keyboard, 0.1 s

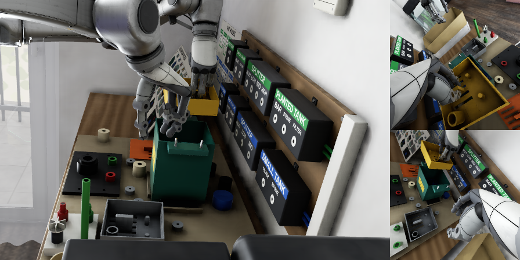R -31 309 673, -6 100 -6, 73 9 68, 42, tips 14 22 134, 26 79 135, 7 80 135, -11 43 71. L 50 336 1016, 4 97 24, -13 -23 96, 7, tips 17 -40 133, 26 -64 135, 7 -63 134, -11 -47 60. Base. Camera 623, 6 40 91, 99 -14 0

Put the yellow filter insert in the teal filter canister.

L> a2 f8 s23 x7
